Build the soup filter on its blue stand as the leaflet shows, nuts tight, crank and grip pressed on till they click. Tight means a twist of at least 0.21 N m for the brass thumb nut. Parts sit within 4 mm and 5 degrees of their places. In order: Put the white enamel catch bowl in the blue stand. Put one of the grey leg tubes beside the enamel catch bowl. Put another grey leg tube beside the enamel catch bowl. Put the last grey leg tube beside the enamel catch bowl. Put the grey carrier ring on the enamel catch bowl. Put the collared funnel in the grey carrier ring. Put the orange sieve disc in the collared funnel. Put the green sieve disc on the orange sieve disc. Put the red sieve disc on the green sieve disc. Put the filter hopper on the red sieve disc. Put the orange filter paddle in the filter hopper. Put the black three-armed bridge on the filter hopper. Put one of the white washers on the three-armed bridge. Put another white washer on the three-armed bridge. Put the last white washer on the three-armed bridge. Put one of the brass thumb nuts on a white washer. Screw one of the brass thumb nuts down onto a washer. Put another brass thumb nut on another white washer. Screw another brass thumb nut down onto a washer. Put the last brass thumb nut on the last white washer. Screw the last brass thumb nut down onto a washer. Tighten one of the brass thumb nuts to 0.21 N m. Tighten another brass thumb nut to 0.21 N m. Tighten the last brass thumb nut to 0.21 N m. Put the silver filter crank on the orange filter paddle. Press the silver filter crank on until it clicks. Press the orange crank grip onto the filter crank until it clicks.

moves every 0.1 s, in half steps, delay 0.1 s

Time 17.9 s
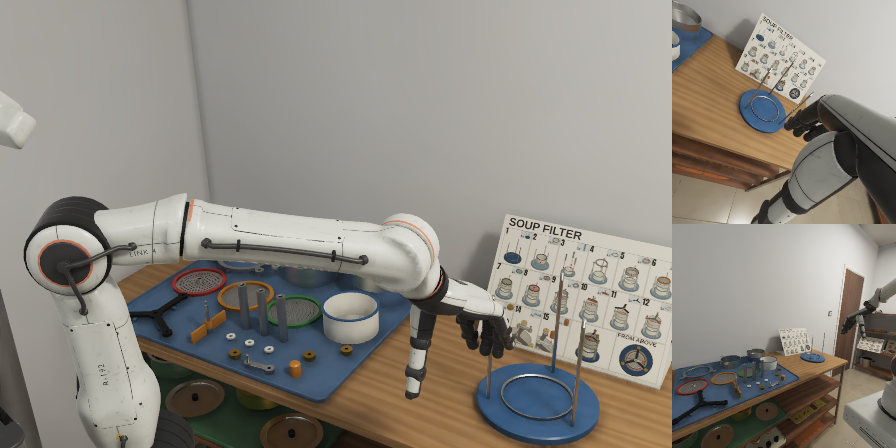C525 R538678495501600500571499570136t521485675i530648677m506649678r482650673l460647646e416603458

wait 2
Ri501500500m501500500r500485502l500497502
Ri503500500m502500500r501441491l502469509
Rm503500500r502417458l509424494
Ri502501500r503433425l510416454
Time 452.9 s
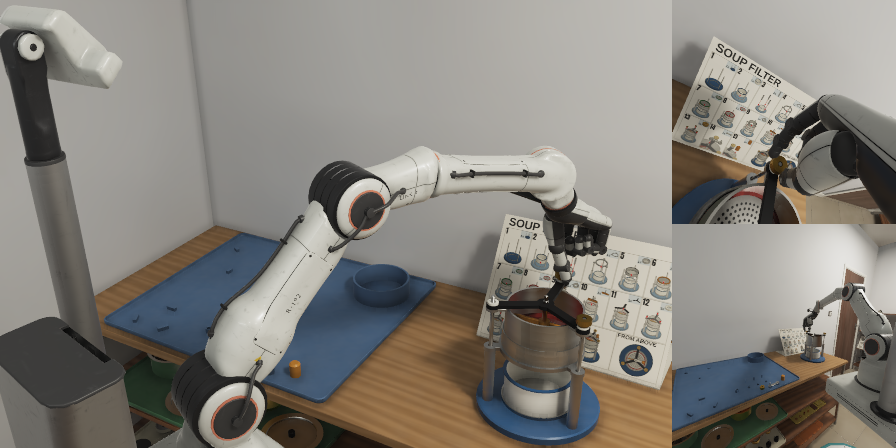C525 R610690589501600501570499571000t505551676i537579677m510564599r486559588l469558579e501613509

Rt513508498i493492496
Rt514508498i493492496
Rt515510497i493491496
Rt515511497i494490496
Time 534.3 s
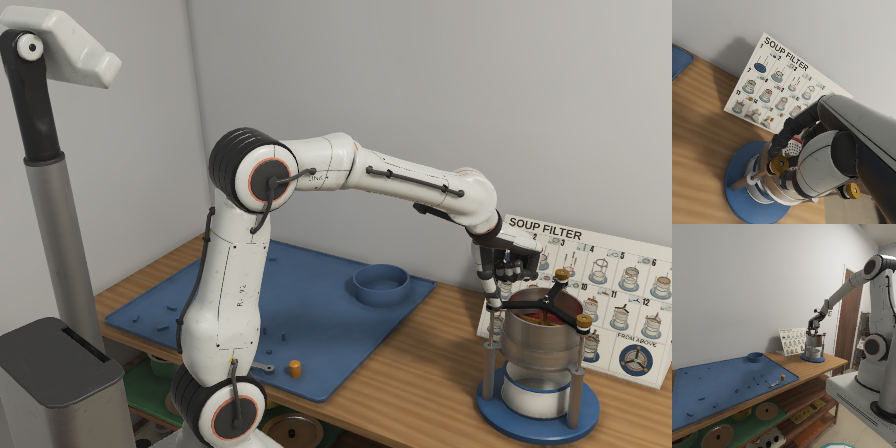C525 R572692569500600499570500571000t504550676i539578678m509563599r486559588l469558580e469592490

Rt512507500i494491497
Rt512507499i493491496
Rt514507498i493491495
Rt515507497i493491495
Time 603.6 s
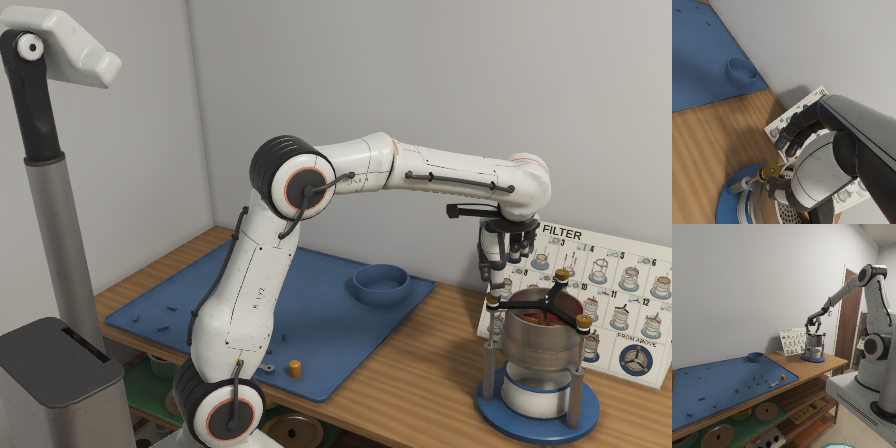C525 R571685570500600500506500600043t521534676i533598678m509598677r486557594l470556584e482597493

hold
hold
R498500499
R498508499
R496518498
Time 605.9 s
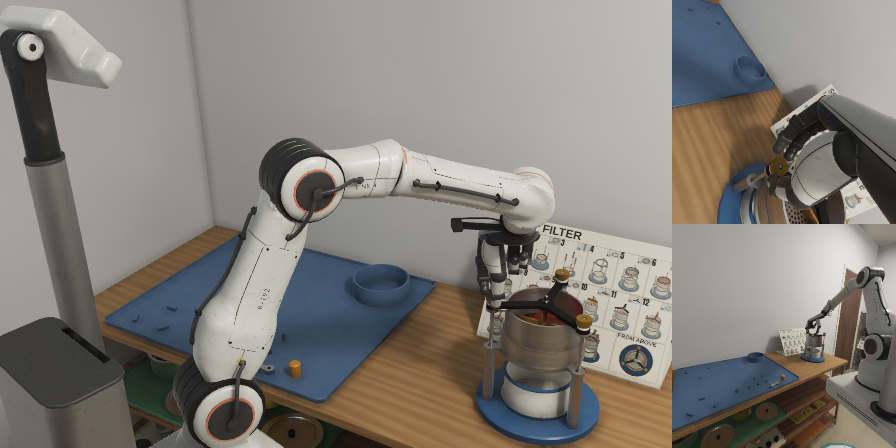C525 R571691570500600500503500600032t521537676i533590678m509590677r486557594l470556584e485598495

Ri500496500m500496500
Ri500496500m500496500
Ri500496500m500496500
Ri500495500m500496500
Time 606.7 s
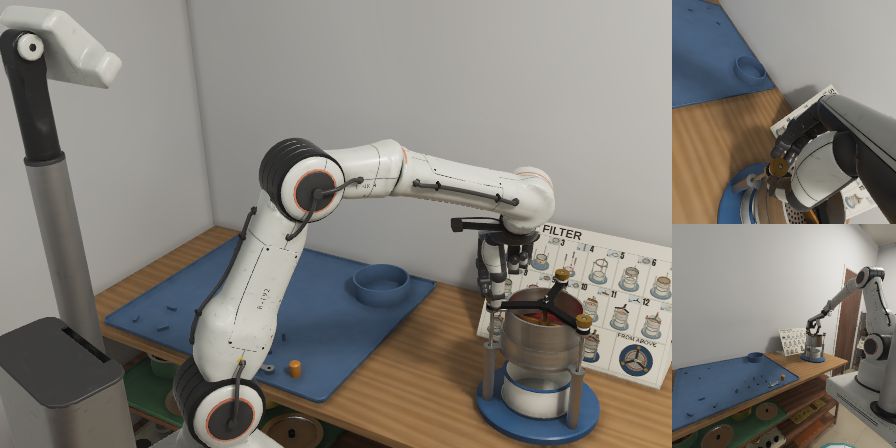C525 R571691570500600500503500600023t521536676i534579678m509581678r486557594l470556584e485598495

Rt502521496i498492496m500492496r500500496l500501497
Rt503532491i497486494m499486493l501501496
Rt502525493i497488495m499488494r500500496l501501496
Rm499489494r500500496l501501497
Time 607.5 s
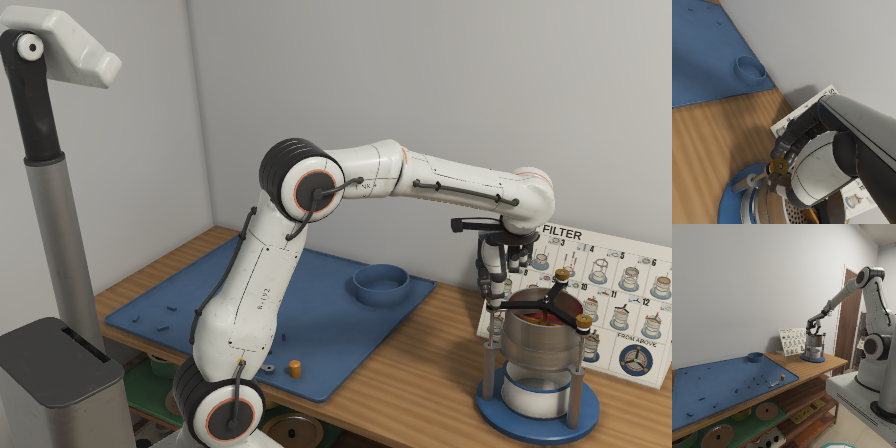C525 R571691570500600500503500600017t521540676i534578678m509580677r486558585l470558576e485598495

R498498499500514500500r500501496l500501497
R498496499501520498500t504529490i496486494m500487493l500501497
R498498499501522498500t504522494i497490496m500490495r499502498
R500498500500524500500t504521494
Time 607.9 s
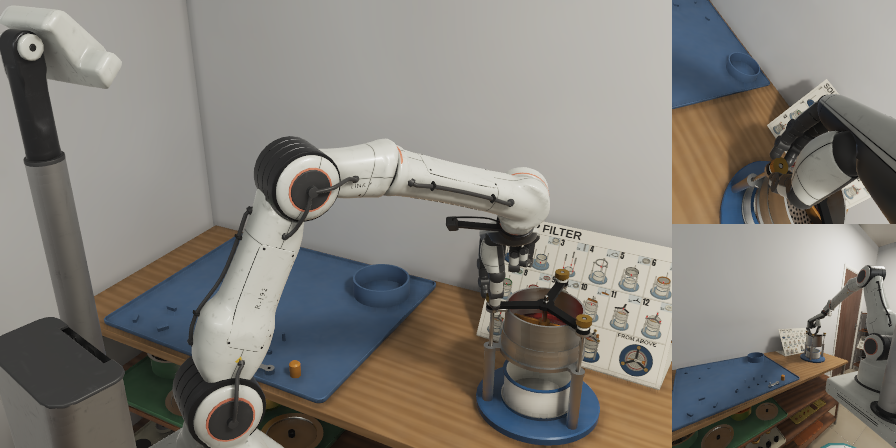C525 R571691569500600500514500599017t520540676i534578677m509580677r486559581l469559573e481597493

R500498500500524500500t505523494i497489496m499488495r499502499
R501498498501524498500t506527492i497488495m499487494
R501498498501524498500t507531490i497486494m499485493
R501498498501524498500t508532489m500484492
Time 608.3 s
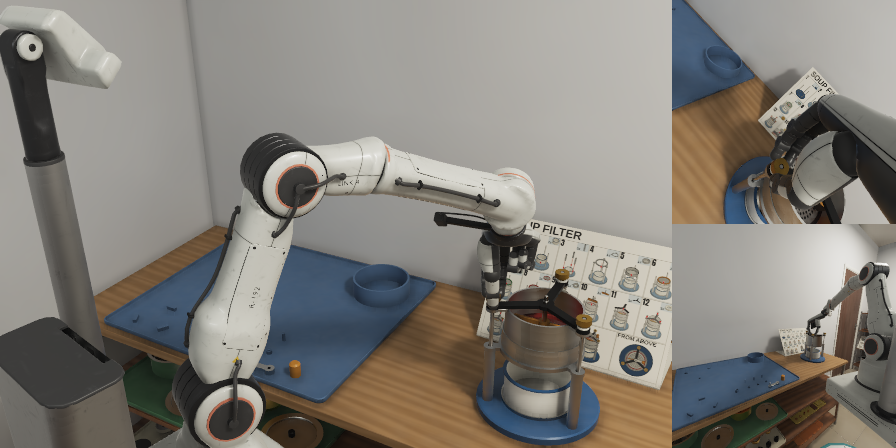C525 R571691570499600500531500595017t518540676i534577677m508580677r486561580l469560572e477595492

R503498499499524497500t509532489
R503496499499524497500
R503496499500524500500
R503496497500526500500
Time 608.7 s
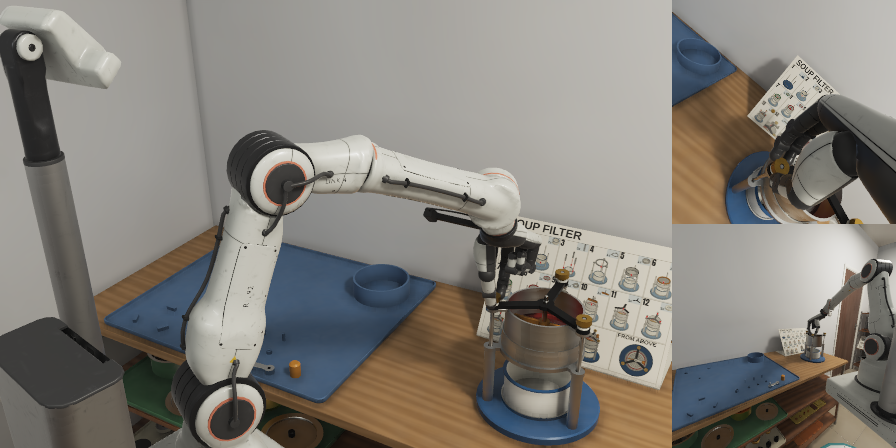C525 R571691570500600500546500589016t518541675i534576677m510581677r486561580l469560572e474594491

R503496497499526497500
R503496497499518497500t512532489i496488495m498482491
hold
R501498498500504500500
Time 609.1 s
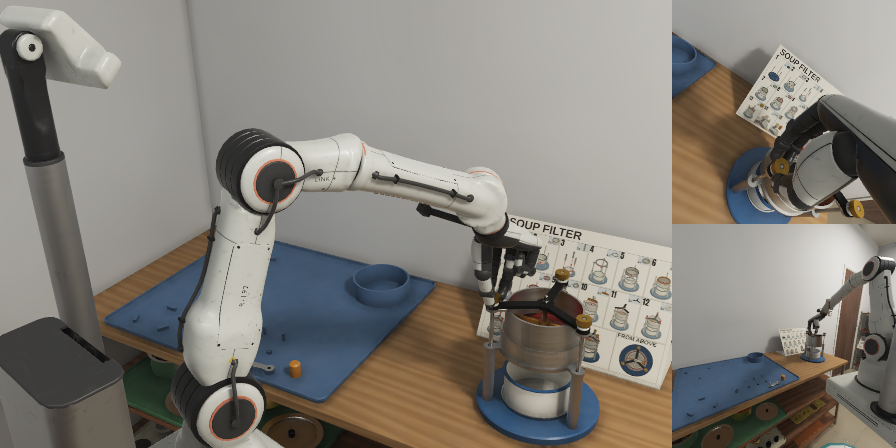C525 R571691570500600500560500580016t516541675i534576677m510581677r486561580l469560572e471593491

hold
Rt514532489
R501498498498506499500
R499498497500500500500
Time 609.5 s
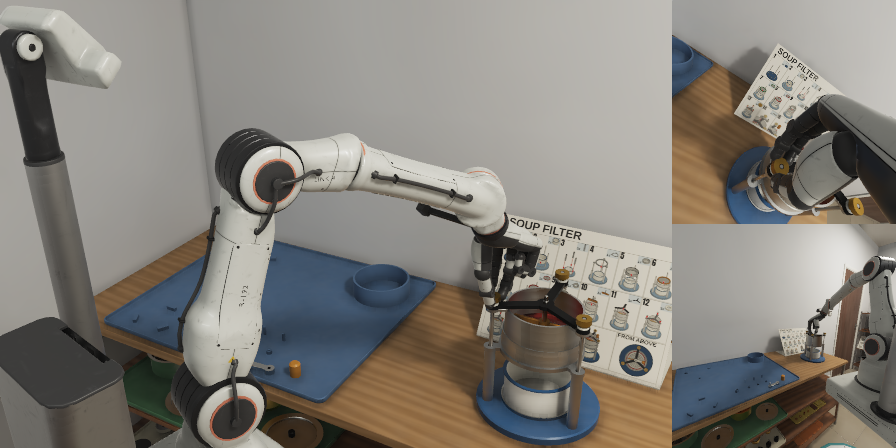C525 R571691570499600501561500579016t516541675i534576677m510581677r486561580l469560572e471593491

Rt515533489
hold
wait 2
Rt510522494i497491497m498488495
Rt502505499i499498499m500497499
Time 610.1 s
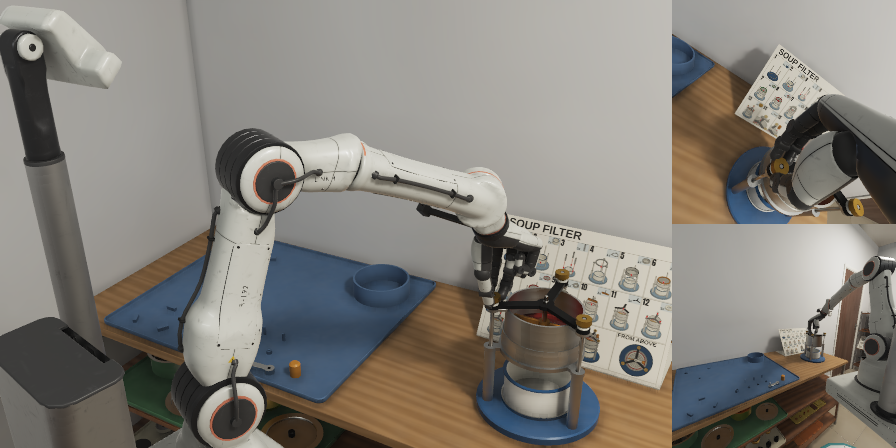C525 R571691570499600501560500580017t518541676i534577677m509581678r486561580l469560572e471593491

Rt500499500i500501500m500501500
Rt500499500i500501500m501501500
Rt501499500i500502500m500502500
Rt501498500i500502500m500502500
R498500499t502495500i500510500m500510500r500499502l500499502
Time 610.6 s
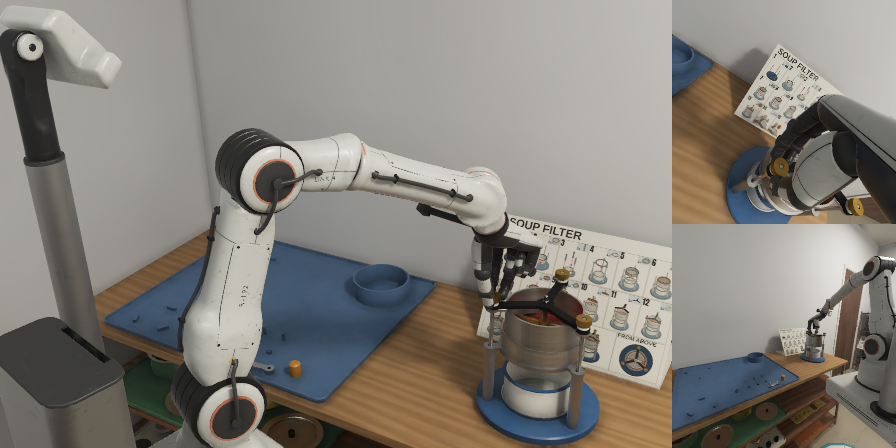C525 R571691570499600501560500580023t517538676i534580677m510584678r486561580l469560572e471593491

Rt503491501i501518500m500514500r501496505l501496504
Rt503495501i500516501r500497509l500498506
Rt502499501r500499506l501499504
Rt501503500i499502500r500500504l501499507
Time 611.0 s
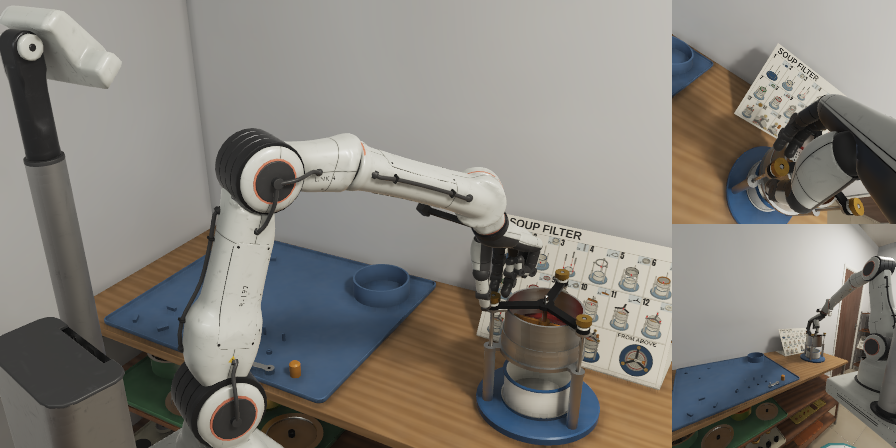C525 R571691570499600501560500580045t520531677i534597678m510597678r486557587l469557577e471593491

Rt501504500r500500503l501499506
Rm499500500r500500503
Rr500500503l500500502
Rr500500503
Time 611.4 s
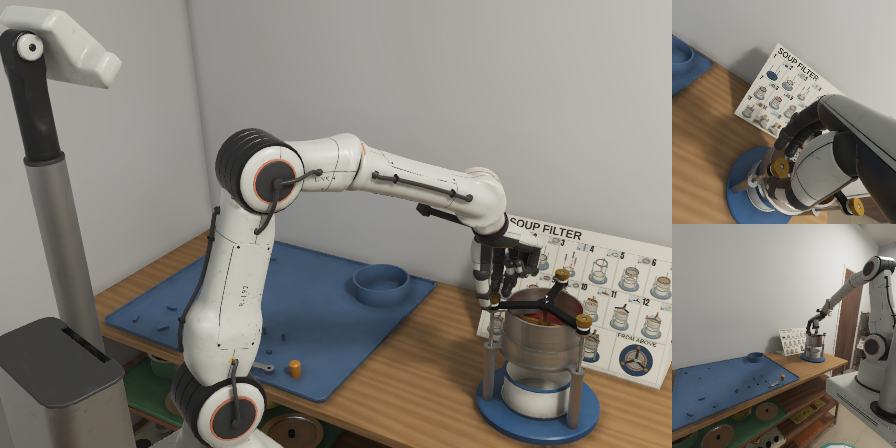C525 R571691570499600501560500580042t521535677i533598678m509598678r486557593l469556584e471593491

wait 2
R499494497
R499488497
R499480497
R498476499
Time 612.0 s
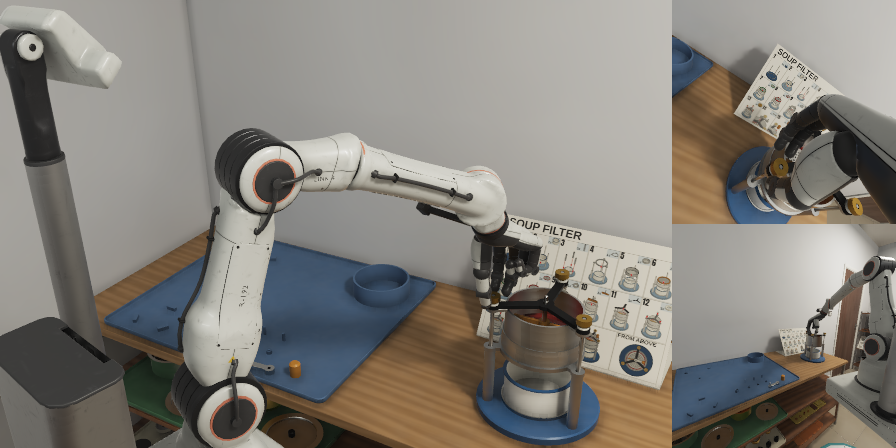C525 R571690570499600501560500580042t521535677i533598678m509598678r486557594l469556584e470593490

R500472500
R498470499
R499480497
hold
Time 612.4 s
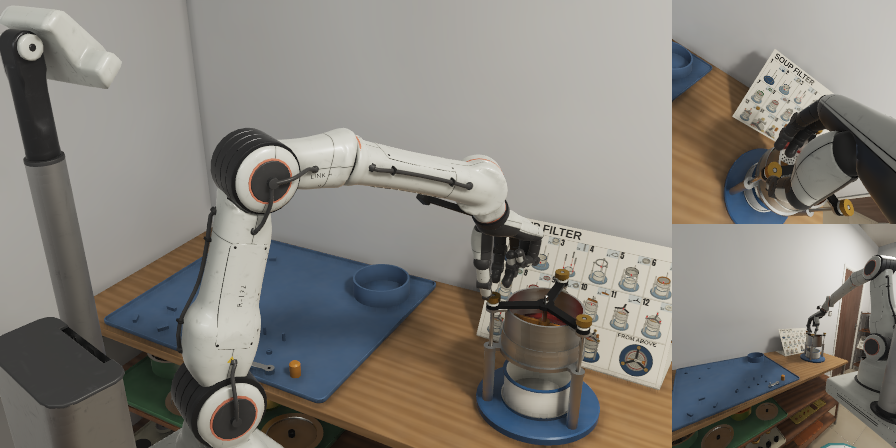C525 R571684570500600501560500580042t521535677i533598678m509598678r486557594l469556584e469592490

hold
hold
hold
Rt500498500i500503501m500499499
Rt499488502i498515503m499488492
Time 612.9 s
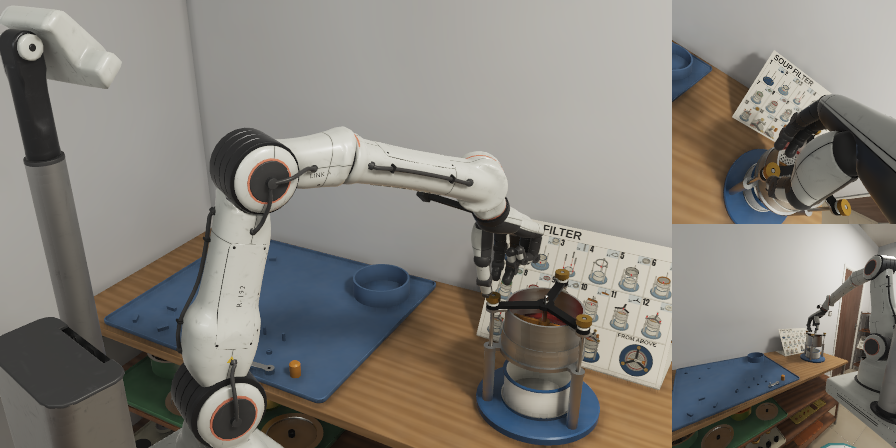C525 R571684570499600501560500580042t521535677i533599678m509598678r486557594l469556584e469592490

Rt500471502i495529503m498469468
Rt501461500i491539499m500469447
Rt501465497i491533495m497482449
Rt500478496m500495469l501500500
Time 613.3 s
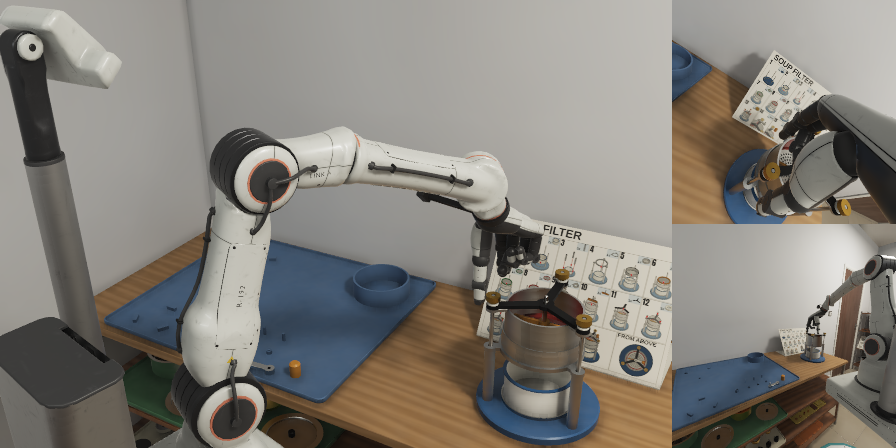C525 R571684570499600501560500580087t522493678i525641679m507563623r486557594l469556584e469592490

Rm501498488
Ri499502499m502499491
Ri499501500
hold
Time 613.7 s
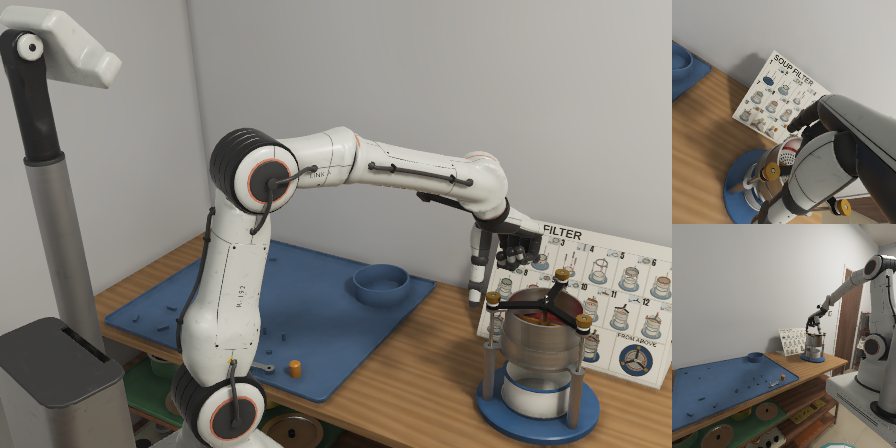C525 R571684570499600501560500580100t521484675i522649676m509562607r486557594l470556584e469592490

Rm500500499
hold
R488504502t500510502i500488502
R472512505500502500500t500516502
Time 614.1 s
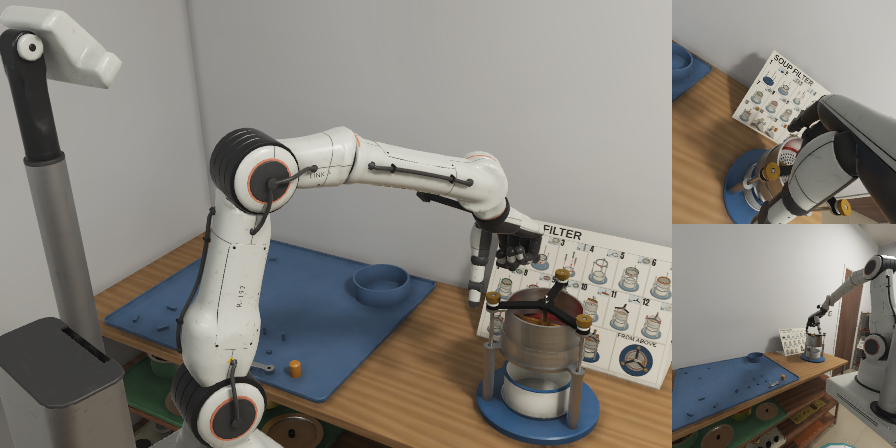C525 R571684570499600501560500580095t521487676i522645677m509562606r486557594l470556584e469592490

R448524511t500514501i500488501
R428536517500504500500t500510500i500490500
R415544522t500509500i500489500
R405548525498504499500t500510500i500489500
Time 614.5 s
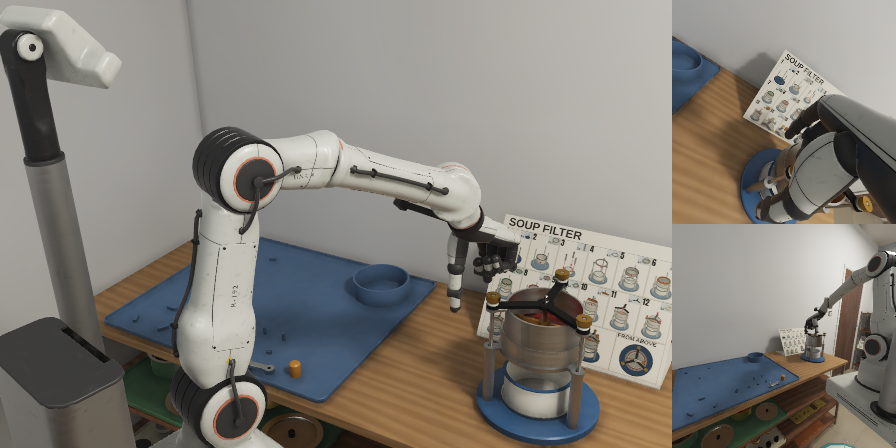C525 R556692574499600501562500578069t521504677i522628678m509562606r486557594l470556584e462591487

R401550523498504499500t500510500i500488500
R401550523499504502500t500509499i500489499
R406550523499504502500t500508499i500489492
R405550525499504502500t500508497i500488484
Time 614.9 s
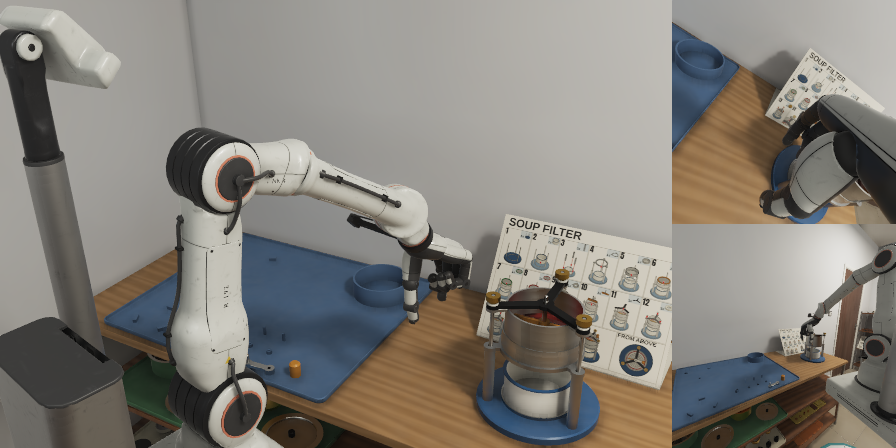C525 R538702579499600499565501576051t521515677i522614677m509562606r486557594l470556584e456590485

R407548526499504502500t500509491i501488481
R415544522501504503500t501510483i502490488
R420542520501504503500t501506487i502492495
R421540519501506503500t500503491i500498499
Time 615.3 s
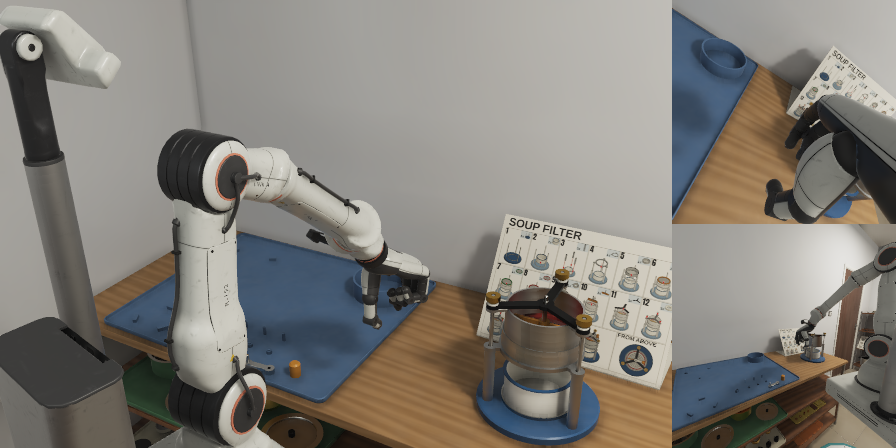C525 R518712584499600499567501574030t523528663i524598657m509562606r486557594l470556584e453590484

R422540519t500505493i500497499
R419544522499504502500t501509495
R415548522499504502500t500504501i501494498m500500498r500500499l500500499
R409548525502504501500t501501499i500499500m500500499r500500501l500500501
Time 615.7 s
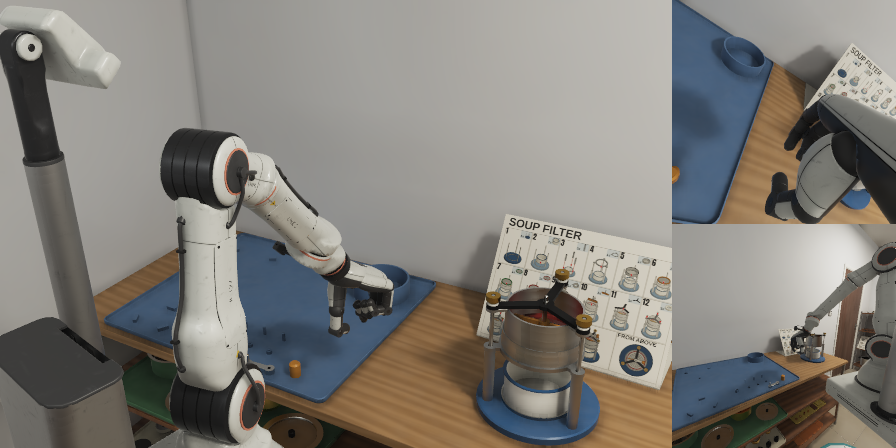C525 R500722589499600498569502572021t523536655i524595656m509562606r486557594l470556584e453590488

R406548523502506501500t501503499l500500501
R405550525499506502500t501506496i501496498m500500499r500500498l500500499
R407550526t501502500i500501501m500500501r500500499l500500499
R409548525501504503500
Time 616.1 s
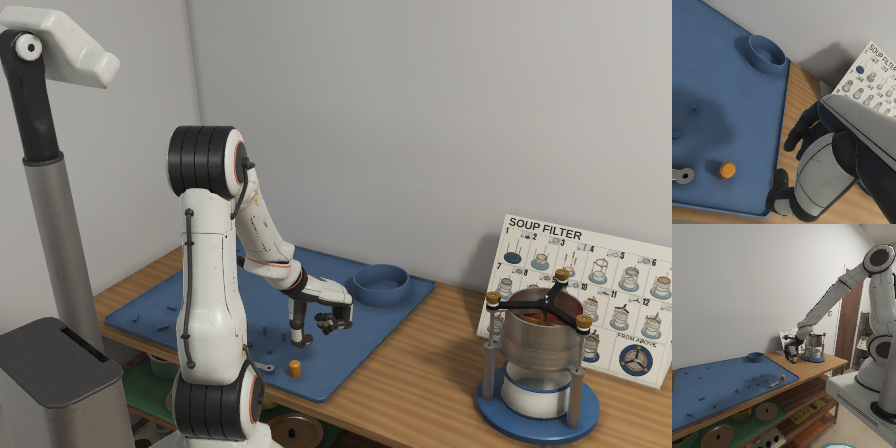C525 R480733595499600498572502569015t524540654i525591655m509562604r486557593l470556584e452592497

R415544521501504503500t500499501i499503501r500500501
R427538519l501500501
R439530516501502503500
R451522512
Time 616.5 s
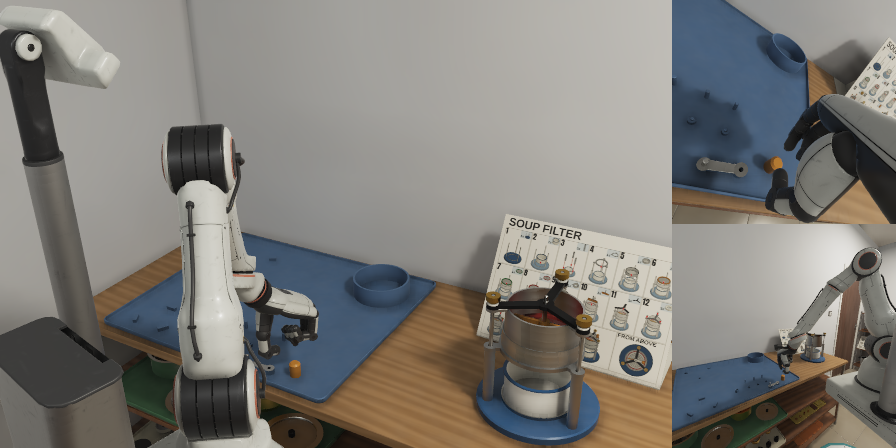C525 R462742599499600498574503567018t524539655i524594656m509562605r486557593l470555585e447595510

R466516509
R479510504
hold
hold
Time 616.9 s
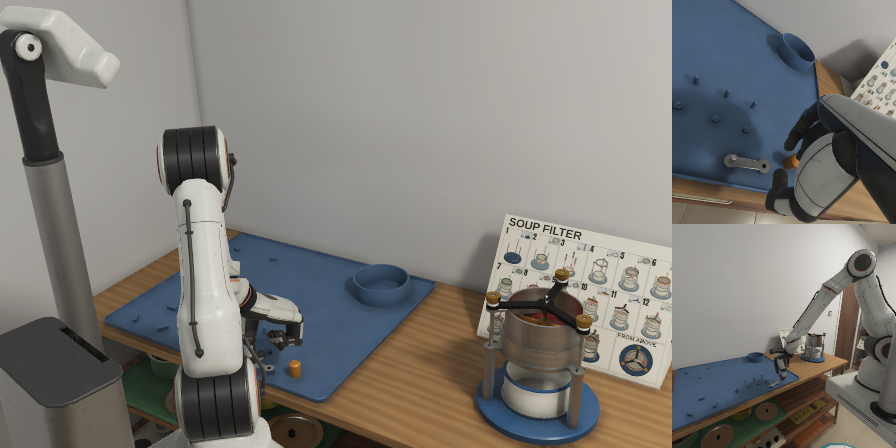C525 R455746601498600498574503567018t524539655i524594656m509562605r486557594l470555585e444598515

R501498498
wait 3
R503498499
hold
hold
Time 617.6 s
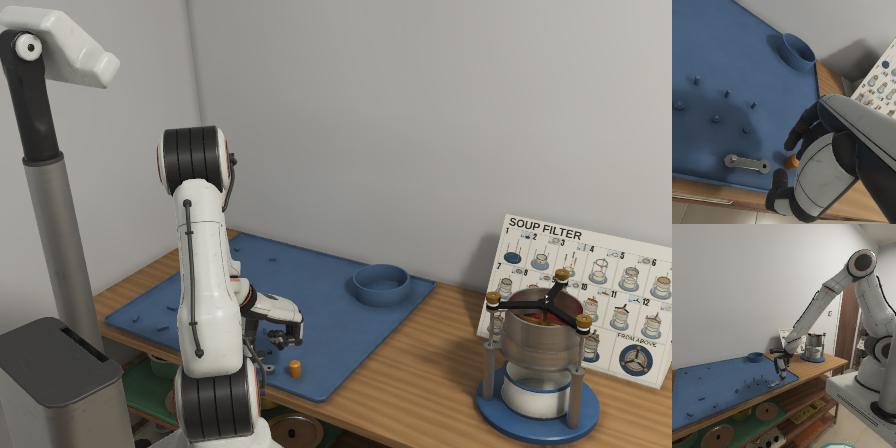C525 R455746601498600498574503567018t524539655i524594656m509562605r486557594l470555585e444597515

hold
R497510501500498500500
R491522505
R491534507499498502500
R492540503
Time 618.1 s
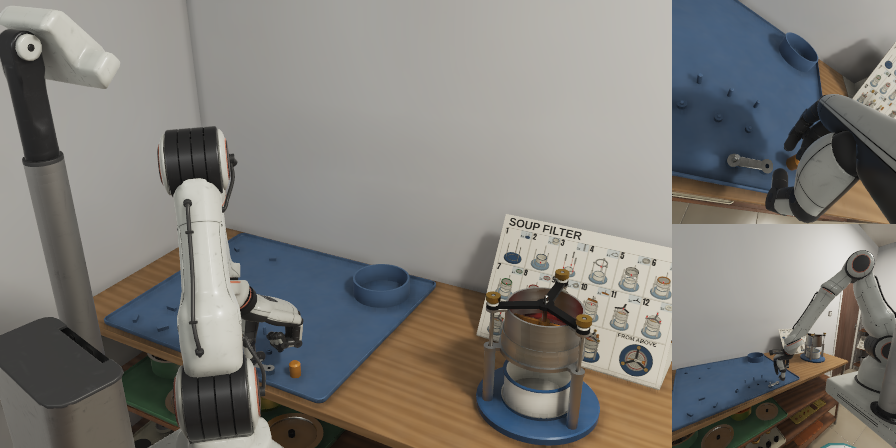C525 R454749602498600498573503568018t524539655i524594656m509562605r486557594l470555585e443600519

R498538499
R498530499
R500520500
R501512498
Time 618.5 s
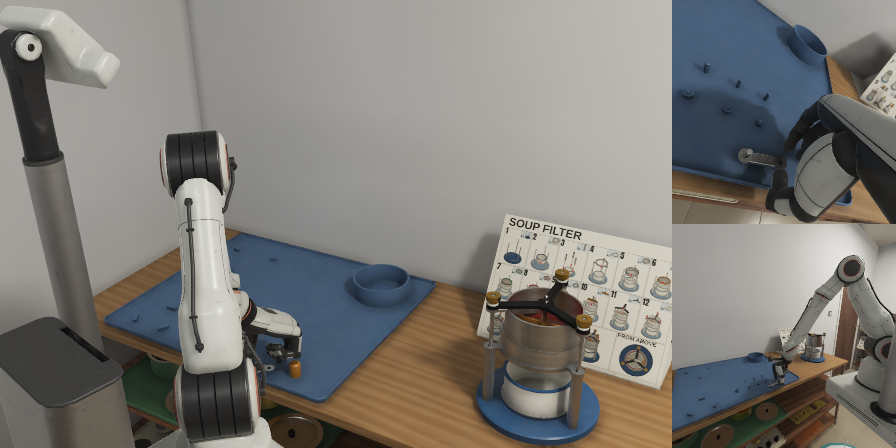C525 R453757603497600497573504568018t524539655i524594656m509562605r486557594l470555585e442603525

R501504498
hold
hold
R502500501
R504500502
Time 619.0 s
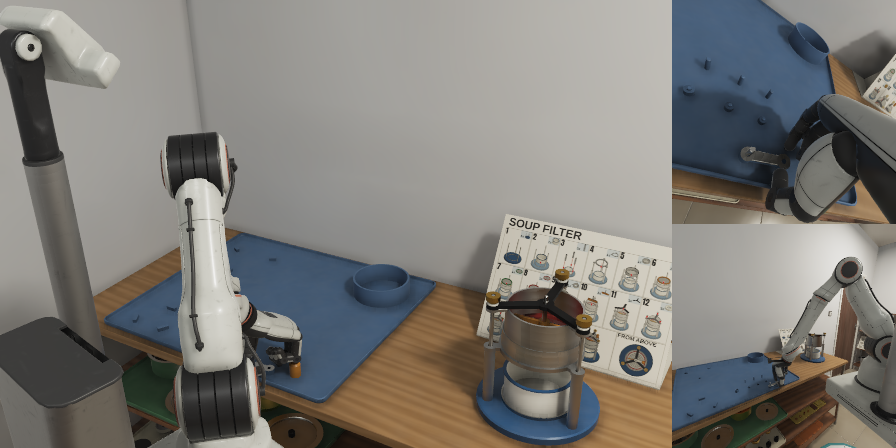C525 R453758603497600497573504568018t524539654i524594656m509562605r486557594l470555585e442604526

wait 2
R501498498
hold
Rt500502500i500498500
Rt500505500i500495500
hold
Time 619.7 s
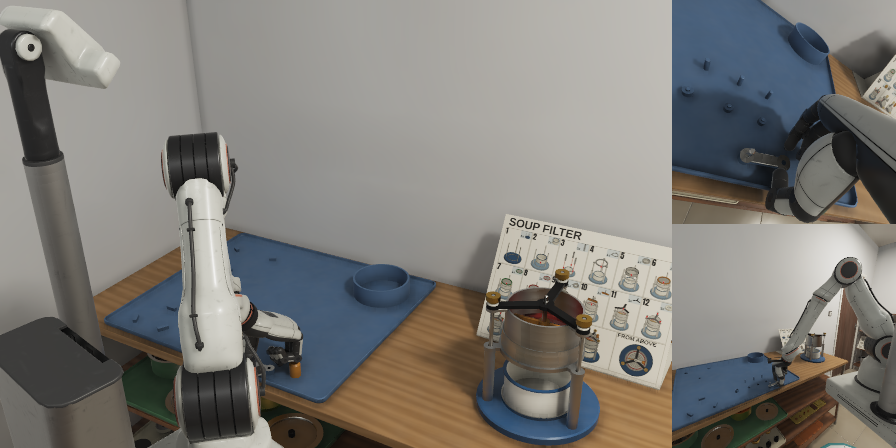C525 R453758603497600497573504568016t524540654i524593656m509562605r486557594l470555585e442604526

Ri501495500
Rt500497500i501495500
Ri501495500
Ri500495500
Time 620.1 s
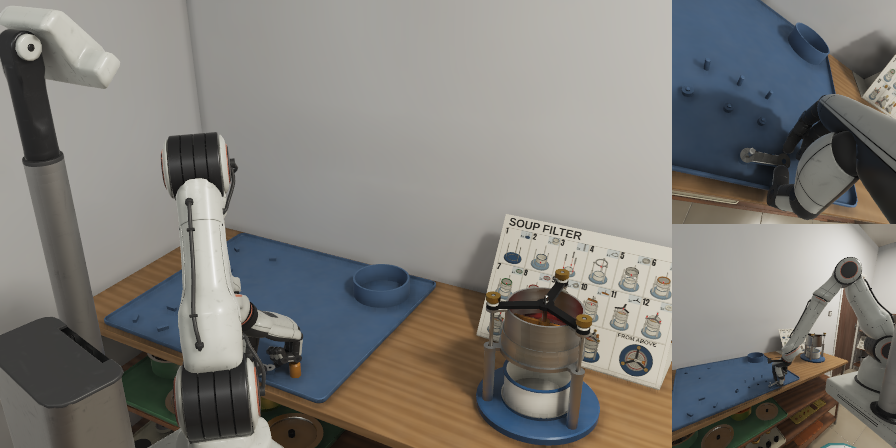C525 R453758603497600497573504568011t524542654i525587657m509562605r486557594l470555585e442604526

Ri500495500
Rt500502500i500499500
Rt501507499i501496498m500500499r500500499l500500499
Rt501513497i501492496m500500496r500500496l500500496
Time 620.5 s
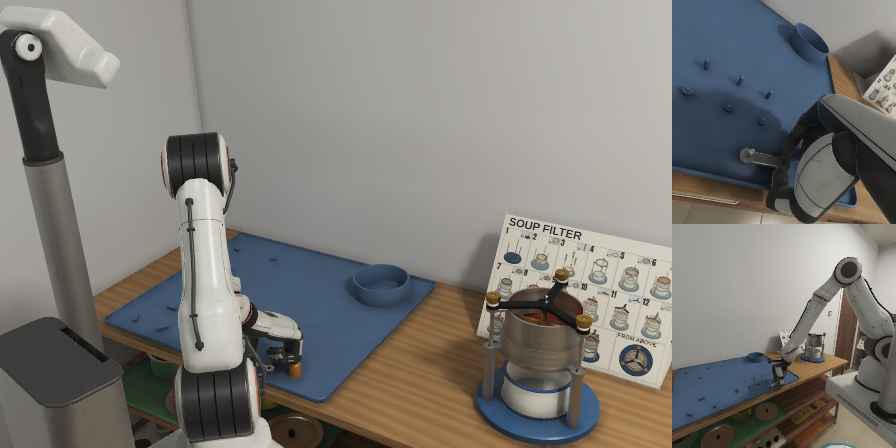C525 R453758603497600497573504568011t524540654i525583657m509562605r486557594l470555585e442604526

Rt501516494i502487493m500499495l501500496
Rt502515494i503487493m500500495r500500496l501501496
Rt502515494i503485492m500500495r500500496l501501496
Rm500500496r500500496
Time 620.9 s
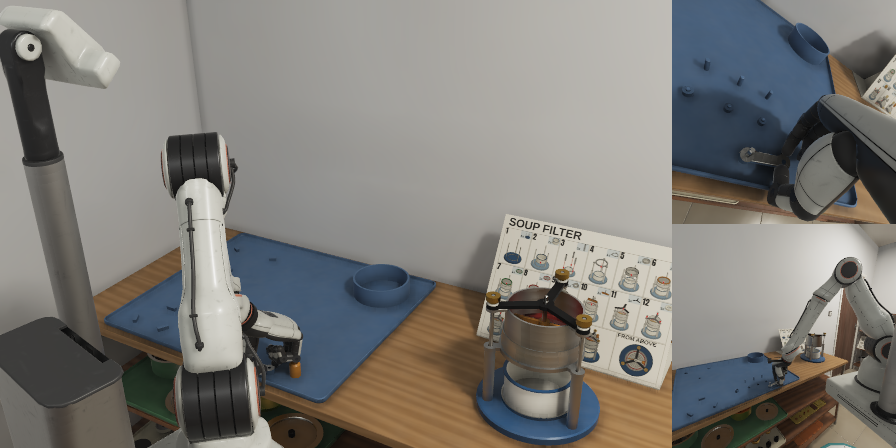C525 R453758603497600497573504568006t525545654i526583657m509562599r486557589l470556580e442604526

Rt501515494m500500496r500501496l500501497
Rm500500496r499501496l500501497
Rm500500496r499501496l500501497
R501494498m500500496r499501497l500501497
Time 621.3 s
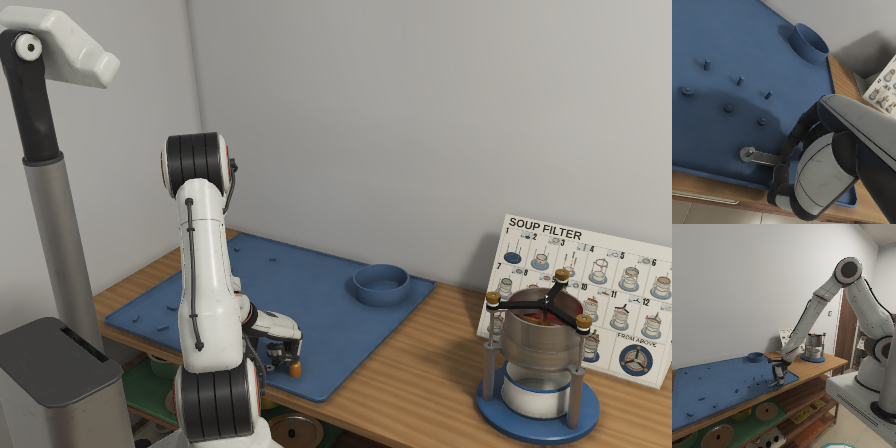C525 R453758603497600497573504568006t524545654i526583657m509562594r486558584l470557576e442604526

R501486498
R501474498m500502498r500502498l500501498
R505464498
R522448494
